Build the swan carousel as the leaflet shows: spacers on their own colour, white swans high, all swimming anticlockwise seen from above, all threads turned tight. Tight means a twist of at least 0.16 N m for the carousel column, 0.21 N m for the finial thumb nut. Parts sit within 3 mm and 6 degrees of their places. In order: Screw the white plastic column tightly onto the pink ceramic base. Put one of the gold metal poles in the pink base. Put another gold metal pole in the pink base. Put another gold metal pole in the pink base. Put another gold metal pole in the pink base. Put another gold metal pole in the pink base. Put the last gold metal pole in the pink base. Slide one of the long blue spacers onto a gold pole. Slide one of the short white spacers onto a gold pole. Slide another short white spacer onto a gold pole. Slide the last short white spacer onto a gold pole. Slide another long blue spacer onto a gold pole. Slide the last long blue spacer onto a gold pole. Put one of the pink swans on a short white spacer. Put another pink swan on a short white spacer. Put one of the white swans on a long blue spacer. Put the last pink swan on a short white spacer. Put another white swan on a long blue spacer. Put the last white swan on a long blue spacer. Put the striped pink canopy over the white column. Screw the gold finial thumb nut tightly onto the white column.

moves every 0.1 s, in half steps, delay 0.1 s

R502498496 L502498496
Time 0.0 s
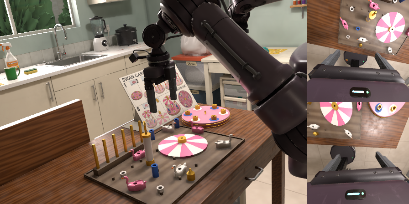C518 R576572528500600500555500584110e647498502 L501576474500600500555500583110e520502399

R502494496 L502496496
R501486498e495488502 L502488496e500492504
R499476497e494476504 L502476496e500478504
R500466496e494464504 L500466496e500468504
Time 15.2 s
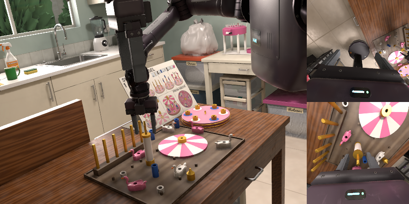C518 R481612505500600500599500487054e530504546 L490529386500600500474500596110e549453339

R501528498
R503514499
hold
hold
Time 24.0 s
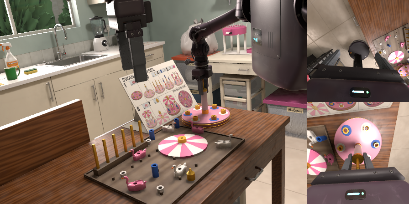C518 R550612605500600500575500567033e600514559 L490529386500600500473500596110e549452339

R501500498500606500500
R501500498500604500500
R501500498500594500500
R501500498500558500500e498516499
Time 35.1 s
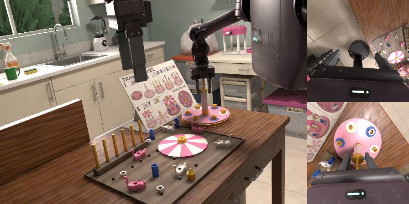C518 R550612605500600499599500517045e601514559 L490529386500600500474500596110e549452339

R500496496500398500500
R502498496500394500500
R503498499500392500500
R503498499500394500500
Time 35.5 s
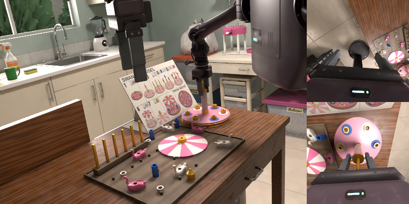C518 R550612605500600499548500588045e598508560 L490529386500600500473500596110e549452339

R501498498500394500500e490486504
R501498498500392500500
R503498499500392500500
R503498497500394500500
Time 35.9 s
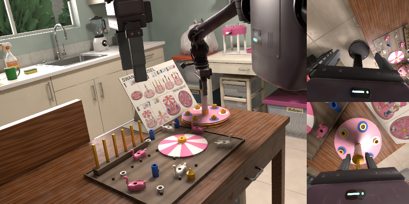C518 R550612605501600500478500597045e597506560 L490529386500600500473500596110e549453339

R502498496500394500500e493486501
R501498498500392500500
R503496499500394500500
R503498497500394500500
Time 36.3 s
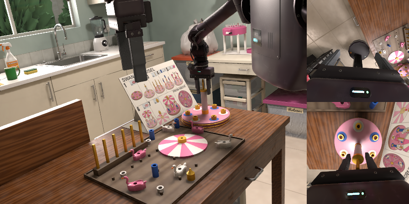C518 R550612605501600500413501549045e595502561 L490529386500600500473500596110e549453339

R501498498499392502500e491486501
R501498498499392502500
R503498499500394500500
R503498499500394500500e487488501
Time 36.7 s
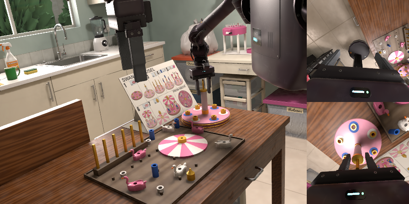C518 R550612605500600500405500469045e593498561 L490529386500600500474500596110e549452339

R501498498500394500500
R501498498500392500500
R503498497500394500500e489490500
R503498497500394500500
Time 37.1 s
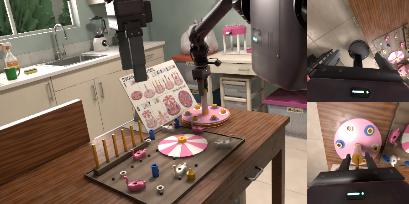C518 R550612605501600500459500409045e590494561 L490529386500600500473500596110e549452339

R503496499500394500500
R503498499500402500500
R503498499499416502500
R501498498499450502500
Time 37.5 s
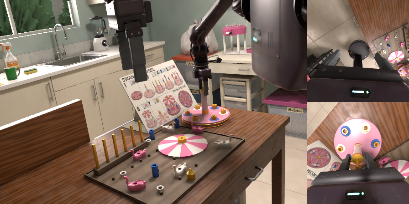C518 R550612605500600500534500406045e587491560 L490529386500600500473500596110e549452339

hold
hold
hold
R503498497500500500480
hold
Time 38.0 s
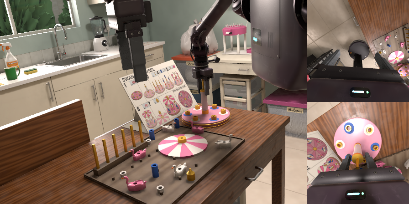C518 R550612605500600500547500412045e586490560 L490529386500600500474500596110e549452339

hold
hold
hold
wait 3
R503498497500536500500e506512502
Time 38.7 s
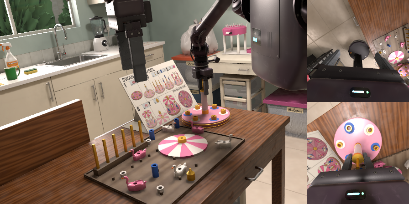C518 R550612605499600500547501412033e586490560 L490529386500600500473500596110e549452339

R503498497500572500500
R503498497500592500500
R503498497500602500500
R504498495500608500500e514520502
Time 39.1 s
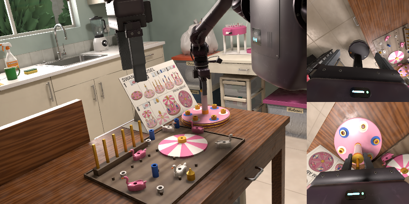C518 R550612605500600500503500400033e588492560 L490529386500600500473500596110e549452339

R504498495500608500500
R504498495500606500500
R504498495500608500500
R504496495500608500500e508520501
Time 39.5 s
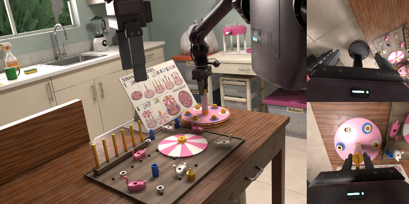C518 R550612605500600500429500430033e591496561 L490529387500600500474500596110e549452339

R502496494500608500500
R502496494500608500500
R502496494500608500500
R502496494500608500500e511522500
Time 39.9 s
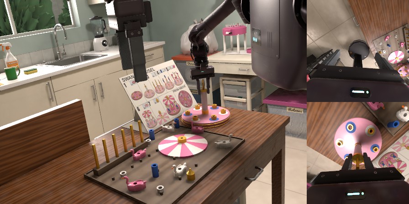C518 R550612605500600500400500506033e594499561 L490529387500600500474500596110e549452339

R502496494500606500500
R502496494500606500500
R502496496500608500500
R500496496502608501500
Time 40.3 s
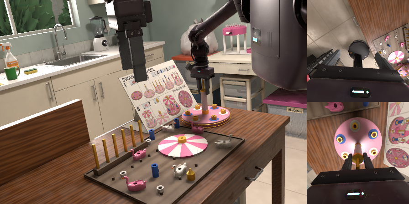C518 R550612605500600500437500577033e596503560 L490529387500600500473500596110e549452339

R500496496502608501500e507524499
R500496496502606501500
R501496498502606501500
R501496498502608501500
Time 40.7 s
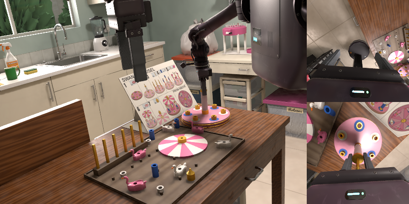C518 R551612605500600499515500599033e598507560 L490529387500600500474500596110e549452339

R501496498502608501500e507526499
R501496498502606501500
R501496498502606501500
R501496498502596501500
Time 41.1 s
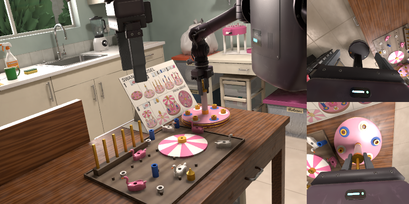C518 R550612605500600499583501556033e600512559 L490529386500600500473500596110e549453339

R503496499503580499500
R503496499503548499500e497514501
hold
hold
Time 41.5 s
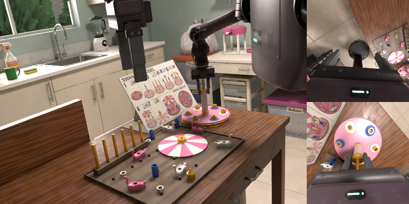C518 R550612605500600500600500501033e601515559 L490529386500600500473500596110e549453339

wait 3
R503494499500500500500
hold
R503492499
hold
hold
R503498497
hold
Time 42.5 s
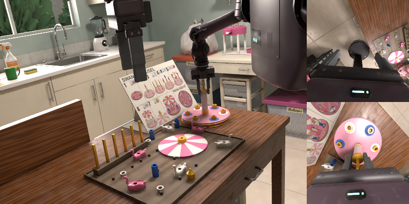C518 R550612605500600500600500500033e601515559 L490529387500600500473500596110e549453339

hold
hold
R503496497500500500512
hold
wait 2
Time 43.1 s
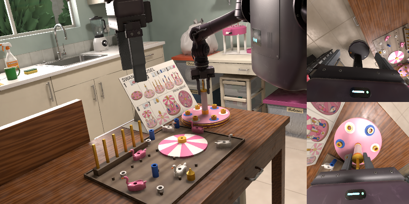C518 R550612605500600500600500500033e601515559 L490529387500600500474500596110e549453339

hold
R501498498
hold
hold
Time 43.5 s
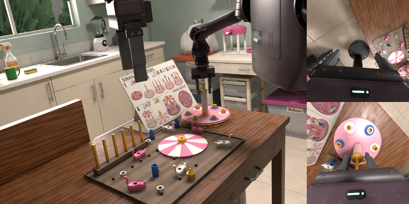C518 R551612604500600500600500500045e601515559 L490529386500600500474500596110e549453339

hold
hold
hold
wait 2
R501500498
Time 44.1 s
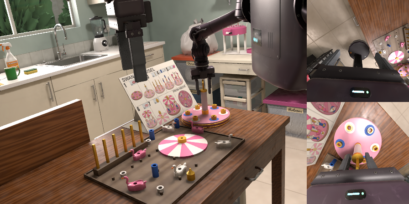C518 R550612604500600500600500500045e601515559 L490529386500600500473500596110e549453339

hold
hold
R503496499500462500500
R503494499500424500500
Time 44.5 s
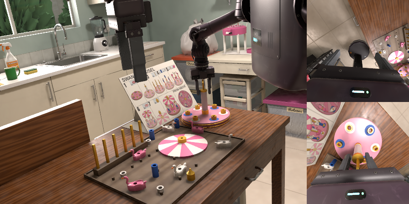C518 R550612605500600500600500505045e601515559 L490529386500600500473500596110e549453339

R501494498500406500500
R501496498500398500500e490486504
R503498499500394500500
R503498499500392500500
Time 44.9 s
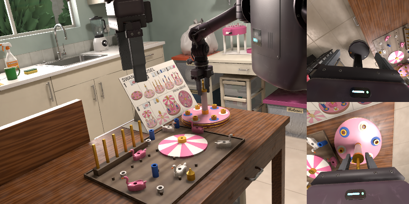C518 R550612605500600500570500571045e600511559 L490529386500600500473500596110e549453339

R503498499500392500500
R502498496500394500500
R502498496500394500500e492486503
R501498498500392500500
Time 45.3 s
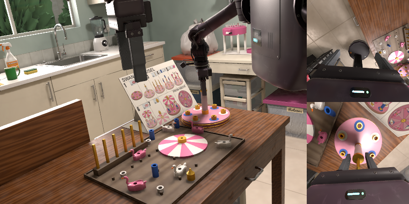C518 R550612605500600500495500600045e597506560 L490529386500600500474500596110e549453339

R503498499500392500500
R503498499500394500500
R501498498500394500500e488486502
R501498498500394500500
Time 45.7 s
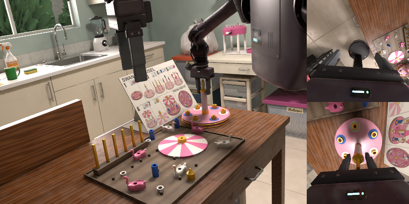C518 R550612605501600500423501563045e595502561 L490529386500600500474500596110e549453339

R502498496500394500500
R503498497500392500500e491488501
R503496499500392500500
R503496499500394500500
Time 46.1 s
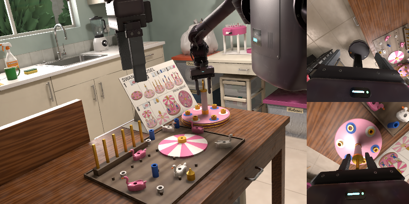C518 R550612605501600500401501485045e593499561 L490529386500600500473500596110e549453339

R503498499500394500500
R501498498499394502500
R501498498499394502500e491494501
R503498499500394500500
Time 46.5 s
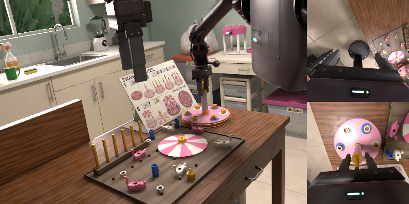C518 R550612605500600500444500417045e590495561 L490529386500600500473500596110e549453339

R503498499500394500500
R503498497500394500500
R502498496500402500500
R502498496500416500500
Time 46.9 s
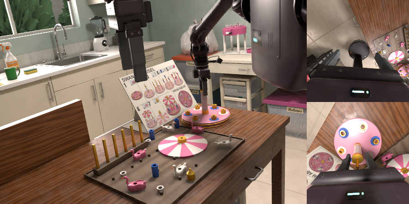C518 R550612605500600500521500402045e588492560 L490529386500600500474500596110e549453339

R503498499500450500500
R502498501500484500500
R503498499
hold
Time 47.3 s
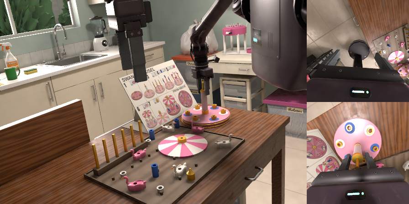C518 R550612605500600500551500414045e586490560 L490529386500600500473500596110e549453339

R503498497500500500480
hold
hold
hold
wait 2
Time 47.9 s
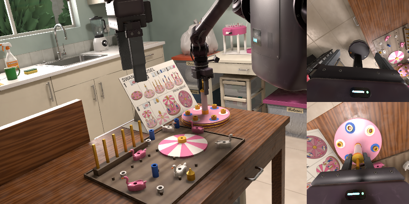C518 R550612605500600501551500414033e586490560 L490529386500600500473500596110e549453339

hold
R503498497500502500492
hold
R503498497500500500500
hold
R503498497500506500500
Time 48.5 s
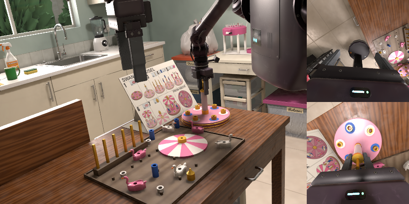C518 R550612605500600501550501414033e586490560 L490529386500600500473500596110e549453339

R503498497500536500500e508510501
R503498497500570500500
R503498497500592500500
R504498495500604500500
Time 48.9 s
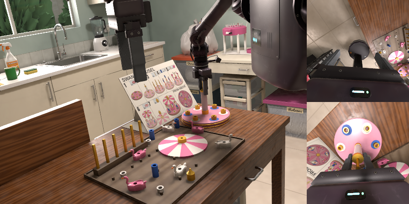C518 R550612605500600500525500403033e587492560 L490529386500600500473500596110e549453339

R504498495500608500500e514520502
R502498494500608500500
R502498494500608500500
R502496494502608501500
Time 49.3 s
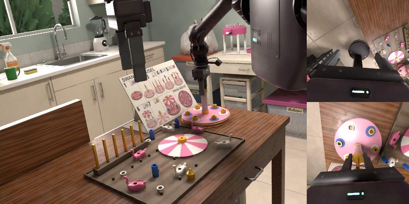C518 R550612605500600500446500416033e590495561 L490529387500600500474500596110e549453339

R502496494502608501500
R502496494500606500500e513524501
R502496494500606500500
R502496494500608500500
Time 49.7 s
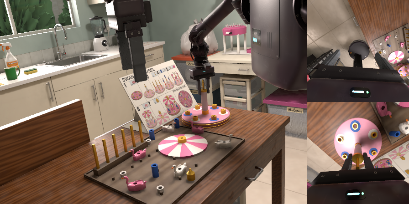C518 R550612605500600500402500482033e593498561 L490529387500600500474500596110e549453339

R502496494500608500500
R502496494500608500500
R502496494500608500500e506520500
R500496496500608500500
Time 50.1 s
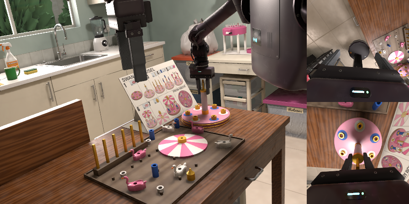C518 R550612605500600500420500561033e595501560 L490529387500600500473500596110e549453339

R500496496502608501500
R500496496502608501500e509522499
R500496496502608501500
R500496496502608501500
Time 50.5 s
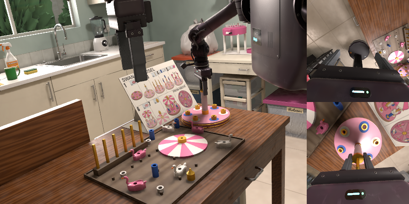C518 R550612605500600500491500600033e597506560 L490529387500600500474500596110e549453339

R501496498502608501500
R501496498502608501500e505522498
R501496498502608501500
R501496498502606501500
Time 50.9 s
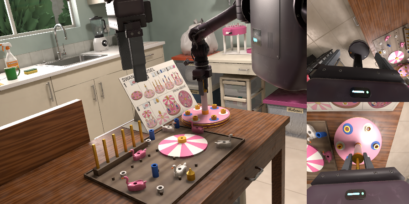C518 R550612605500600499568501573033e599510560 L490529386500600500473500596110e549453339

R501496498502598501500e506522496
R501496498502582501500
R501496498502548501500
R501496498502516501500
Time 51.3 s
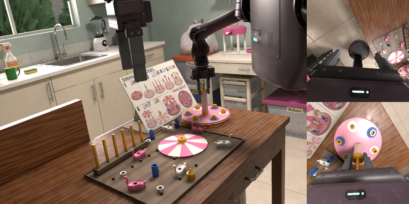C518 R550612605500600500600500509033e601514559 L490529386500600500474500596110e549452339

hold
R501496498500500500500
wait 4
R501494498
hold
hold
R501494498500500500512
hold
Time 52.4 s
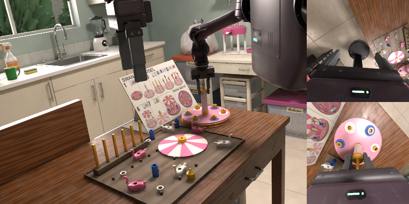C518 R550612605500600500600500501033e601515559 L490529387500600500474500596110e549452339

hold
hold
hold
hold
hold
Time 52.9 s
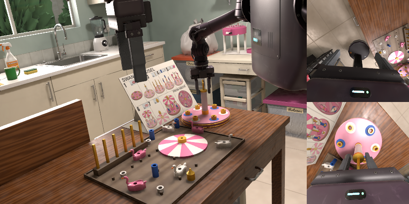C518 R550612605500600500600500501045e601515559 L490529386500600500473500596110e549452339

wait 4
R503498497
hold
hold
hold
R503498499500468500500
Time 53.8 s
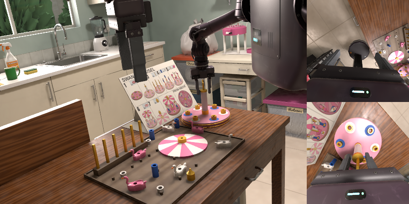C518 R550612605500600500600500501045e601515559 L490529386500600500473500596110e549452339

R503498499500436500500
R501498498502414501500e494488504
R502500496500400500500
R503498497500394500500
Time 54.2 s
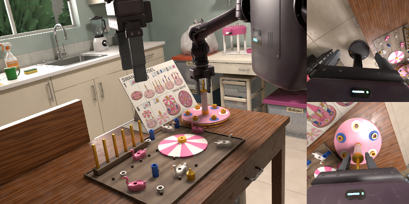C518 R550612605500600500590500543045e600512559 L490529386500600500474500596110e549453339

R501498498500392500500
R501498498500394500500e487482505
R501498498500394500500
R503498497500392500500
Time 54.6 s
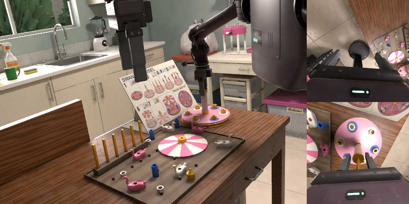C518 R550612605500600500530500595045e598507560 L490529386500600500473500596110e549453339

R503498499500392500500e492486503
R503498499500394500500
R503498499500394500500
R501500498500394500500
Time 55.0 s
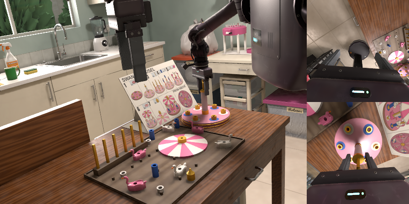C518 R550612605500600500450501586045e596504560 L490529386500600500474500596110e549453339

R501498498502392501500e488490502
R502498496500392500500
R503498499500394500500
R503498497500394500500
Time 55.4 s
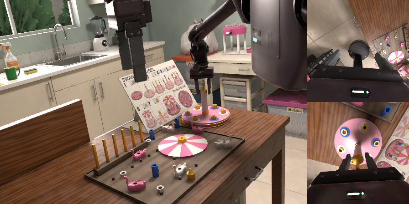C518 R550612605500600500402500521045e594500561 L490529386500600500474500596110e549452339

R503498499500392500500
R503498499500394500500e487490501
R501498498500394500500
R501498498499392502500
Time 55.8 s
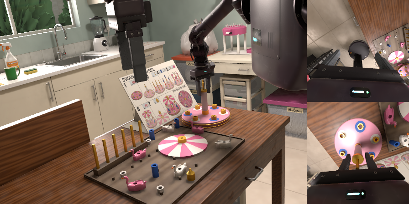C518 R550612605501600500418501442045e591496561 L490529386500600500473500596110e549453339

R503498499499396502500e489488500
R503498497500408500500
R501498498500426500500
R503500499500458500500
